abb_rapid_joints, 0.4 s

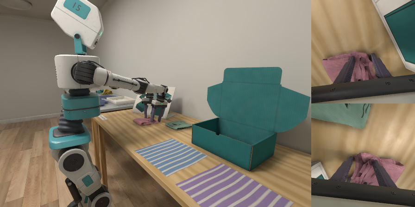R joints 74 -5 -76 26 -97 85 113, 570 -15 20, -16 17 -97, -98 -12 14, 66. L joints 72 9 -76 43 -97 86 116, 567 83 19, -15 -18 -97, 99 -10 -14, 53. Torso joints 375. Base. Camera -80 -1043 405, 52 83 -20, 84 -54 0
T_ROB_R: MoveAbsJ [74.1,-5.2,-76.3,26.1,-97.4,85.4,113.3], vmax, fine, tool0;
T_ROB_R: g_MoveTo 65.7;
T_ROB_L: MoveAbsJ [71.7,9.4,-75.5,42.9,-97.0,86.5,116.2], vmax, fine, tool0;
T_ROB_L: g_MoveTo 53.2;
Set_torso [374.6];
Set_base [0.0,0.0,0.0];

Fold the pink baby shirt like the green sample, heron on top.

T_ROB_R: MoveAbsJ [73.9,-5.4,-76.3,25.7,-97.4,85.2,113.1], vmax, fine, tool0;
T_ROB_R: g_MoveTo 65.6;
T_ROB_L: MoveAbsJ [71.7,9.2,-75.5,42.4,-96.9,86.5,115.9], vmax, fine, tool0;
Set_base [-0.2,0.0,0.0];
